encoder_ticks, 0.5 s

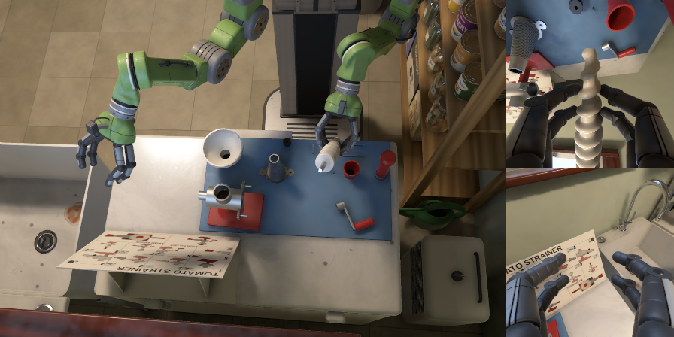R joints 30 -3 83 66 37 -112 126, 572 -483 408, 71 -41 -57, -50 -87 0, 64, tips 18 -40 147, 18 40 146, -18 40 146, -18 -40 146. L joints -33 -47 48 129 14 -99 -47, 416 60 209, 76 -17 -63, 25 97 4, 22, tips 18 19 145, 18 -19 145, -18 -23 146, -18 23 145. Torso joints 742. Base. Camera 916 -2 1424, -33 -12 -94, -7 99 -10
2391,2018,2995,2797,2463,778,3487,64,18,-40,147,18,40,146,-18,40,146,-18,-40,146,1671,1518,2598,3518,2212,923,1511,22,18,19,145,18,-19,145,-18,-23,146,-18,23,145,742,0,0,2048

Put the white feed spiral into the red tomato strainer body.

2391,2018,2995,2798,2463,778,3487,64,18,-40,147,18,40,147,-18,40,147,-18,-40,147,1698,1577,2550,3503,2167,1013,1149,7,18,-5,133,18,18,125,-18,20,121,-18,-18,123,742,0,0,2048
